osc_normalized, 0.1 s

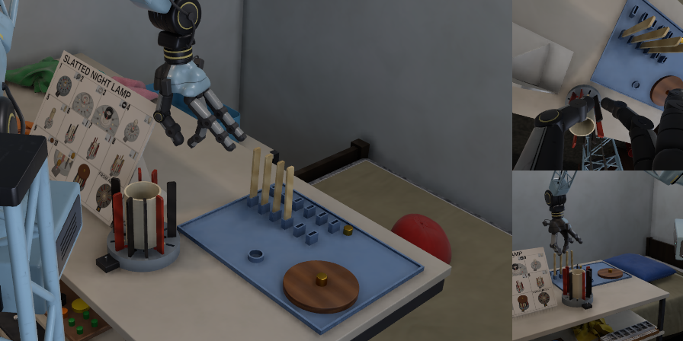R 723 -203 235, -6 -9 -99, -37 -92 11, 10, tips 0 -18 176, 30 120 161, 0 16 178, -30 125 157. Base. Camera -799 -397 1053, 86 2 -51, 5 -100 5

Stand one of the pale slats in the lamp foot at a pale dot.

[0.088, -0.144, -0.006, 0.008, -0.017, -0.113, 0.87, 0.000, 0.000, 0.000, 0.000, 0.000, 0.000, 0.000, 0.000, 0.000, 0.000, 0.000, 0.000, 0.000, 0.000, 0.000]
